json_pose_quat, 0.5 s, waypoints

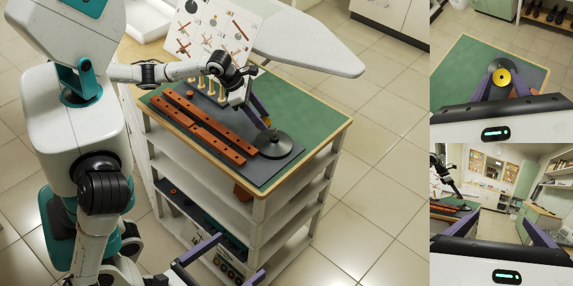R 286 -431 231, 95 30 -7, 31 -94 12, 128. L 601 33 127, 48 -31 -82, -55 -84 0, 51. Base. Camera 42 -877 1143, 27 63 -73, 92 -39 0
{"right": {"position": [0.286, -0.431, 0.231], "rotation": [0.063, -0.714, -0.158, -0.679], "gripper": 0.128}, "left": {"position": [0.601, 0.033, 0.127], "rotation": [0.084, 0.914, -0.272, 0.290], "gripper": 0.051}, "base": [0.000, 0.000, 0.000]}

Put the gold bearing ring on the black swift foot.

{"left": {"position": [0.636, 0.013, 0.127], "rotation": [0.084, 0.914, -0.271, 0.290], "gripper": 0.041}}
